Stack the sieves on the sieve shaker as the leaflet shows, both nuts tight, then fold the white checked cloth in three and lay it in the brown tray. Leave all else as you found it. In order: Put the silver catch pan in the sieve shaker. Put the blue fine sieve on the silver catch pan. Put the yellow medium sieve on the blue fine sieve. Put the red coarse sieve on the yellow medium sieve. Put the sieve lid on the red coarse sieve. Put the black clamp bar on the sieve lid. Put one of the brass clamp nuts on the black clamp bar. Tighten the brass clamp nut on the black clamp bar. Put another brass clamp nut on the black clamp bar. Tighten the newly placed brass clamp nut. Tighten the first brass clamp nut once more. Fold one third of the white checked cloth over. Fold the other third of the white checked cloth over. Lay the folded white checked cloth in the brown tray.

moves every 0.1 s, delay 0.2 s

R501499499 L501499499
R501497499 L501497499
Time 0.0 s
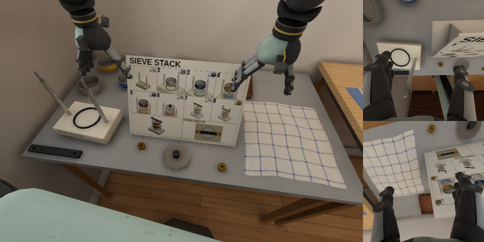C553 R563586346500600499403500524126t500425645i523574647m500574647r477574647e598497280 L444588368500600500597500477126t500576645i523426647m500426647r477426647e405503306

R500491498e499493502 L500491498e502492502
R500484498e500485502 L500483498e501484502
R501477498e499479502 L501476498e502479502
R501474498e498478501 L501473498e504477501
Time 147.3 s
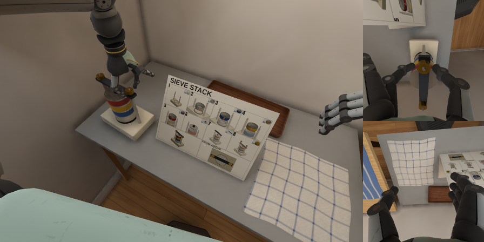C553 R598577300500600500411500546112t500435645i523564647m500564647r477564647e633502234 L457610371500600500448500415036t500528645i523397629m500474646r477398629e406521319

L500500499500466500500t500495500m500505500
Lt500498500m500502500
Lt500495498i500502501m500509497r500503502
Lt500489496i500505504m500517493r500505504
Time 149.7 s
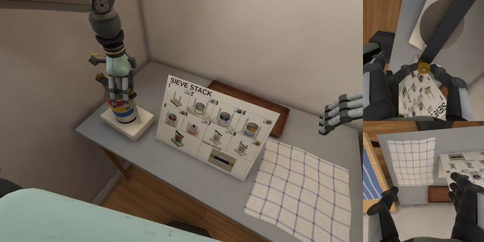C553 R599577300500600500411500546112t500435645i523564647m500564647r477564647e634502234 L456610371500600500526500597023t500522645i523422645m500482646r477422645e408515317

L501498497500558500500e502502502
L501498497500558500500
L501499497500557500500
L501498497501558500500e501502502
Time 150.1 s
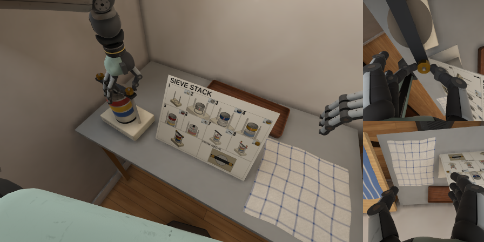C553 R598577300500600500411500546112t500435645i523564647m500564647r477564647e634502234 L456610371500600500590500543023t500522645i523422645m500481646r477422645e408516317

L501498497500557500500t500488496m500516495
L500499498500558500500t500496499m500506498
L500498498500551500500t500501500m500501500
L500499497500509500500t500501500m500500499
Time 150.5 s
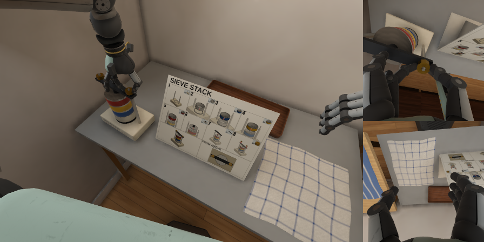C553 R598577300500600500411500546112t500435645i523564647m500564647r477564647e634502234 L456610371500600500595500470023t500521645i523422645m500481646r477422645e408516317

L500499497500466500500t500501500
L499500498500446500500t500502500m500501499e498507503
L499500499500443500500t500504500m500499499
L500499498499442500500t500505500m500498500
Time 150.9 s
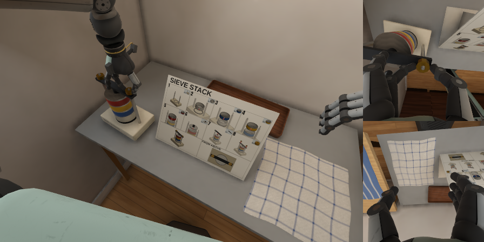C553 R598577300500600500411500546112t500435645i523564647m500564647r477564647e633502234 L456610371500600500593500464028t500523645i523422645m500477646r477422645e408516318

L500499498499442500500i500498499r500498499
L500499498500443500500t500502500i500488494m500498501r500488494e499507503
L500499499500443500500i500483491m500498501r500483491
L500499498500441500500i500484490
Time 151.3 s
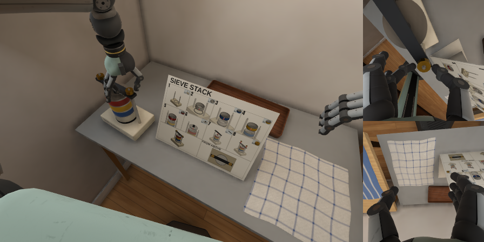C553 R598577300500600500411500546112t500435645i523564647m500564647r477564647e633502235 L456610371500600499592500539033t500527645i523422645m500476646r477422645e406519319

L500500498499442500500i500489492r500487491e502502502
L500499499499444500500i500493494m500499500e505496501
L501499499500443501500i500492493r500493494
L501499499500441501500e503500502
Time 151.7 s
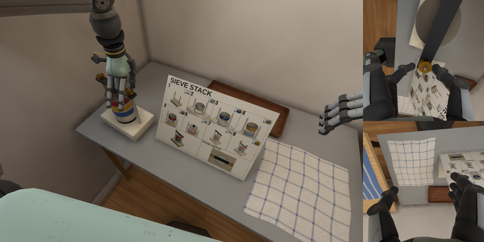C553 R599577300500600500411500546112t500435645i523564647m500564647r477564647e634502234 L456610370500600500521500598035t500528645i523404635m500475647r477403634e405522319

L500499499500442500500i500496496e503497501
L500499500500443500500i500496496
L500500499499443500500e503501502
L500499499499443500500i500496496e503499501
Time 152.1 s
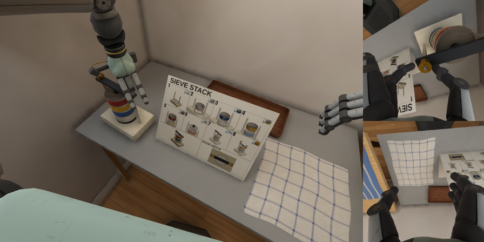C553 R598578300500600500411500546112t500435645i523564647m500564647r477564647e633502234 L457610370500600500438500578036t500528645i523400632m500474647r477398630e406521319

L500498500500443500500
L500499500500442500500e501501501
L499500499500441500500e503496500
L499499499500443500500
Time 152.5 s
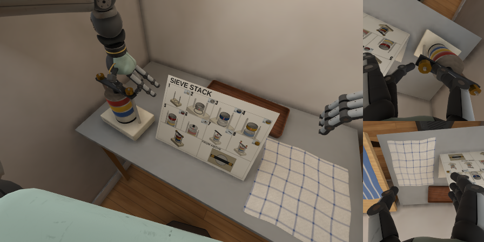C553 R598577300500600500411500546112t500435645i523564647m500564647r477564647e633502235 L457610371500600500400500503036t500528645i523401632m500474647r477398629e406522320

L500499499499443500500e503500502
L499500500499442500500e504498501
L499499500500443500500t500498500i500497497m500502500
L499499499500443500500t500495500m500505500e499506502
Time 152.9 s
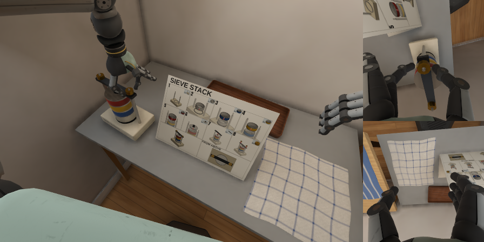C553 R598577300500600500411500546112t500435645i523564647m500564647r477564647e633502235 L457610371500600500425500433036t500528645i523401632m500474647r477398629e406521320

L499499498500447500500m500505500
L499499498500466500500t500495500m500505500
L500499499500489500500t500498499m500503499
L500499499t500493498i500498498m500512496r500503502
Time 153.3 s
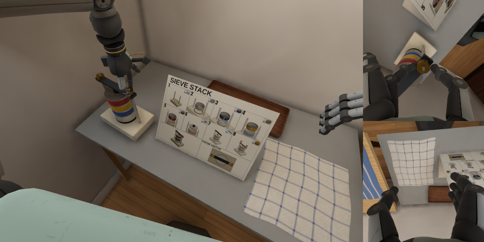C553 R598577300500600500411500546112t500435645i523564647m500564647r477564647e633502234 L457610371500600500501500400029t500524645i523401633m500478647r477398629e405523320

L500499499500500500500t500488496i500501501m500520492r500506505
L500499499500504500500t500485494i500504503m500524490r500506505
L500499498500524500500i500505504r500506505
L501499498500546500500t500484495i500506504r500506505e505493500
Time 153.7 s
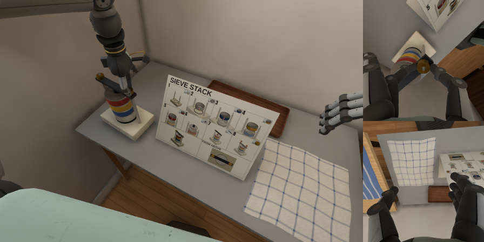C553 R598577300500600500411500546112t500435645i523564647m500564647r477564647e633502234 L456610371500600500511500401024t500522645i523403634m500480646r477402633e405523320

L501499498501555500500t500485495i500506504m500523491r500507505
L501499498501557500500r500507504e505491499
L501499498500557500500i500505503
L501499498500558500500i500505503r500505503
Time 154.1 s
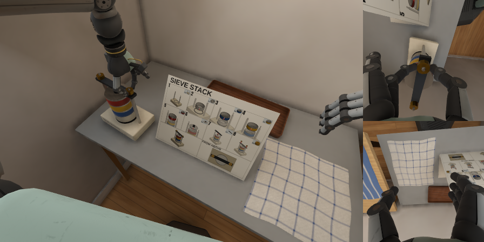C553 R598577300500600500411500546112t500435645i523564647m500564647r477564647e633502234 L457610371500600500446500416024t500522644i523410639m500480646r477409639e406521319

L501499499500558499500i500505503r500507504e505491499
L501499498500558499500
L502499498501558500500
L502499498501559500500
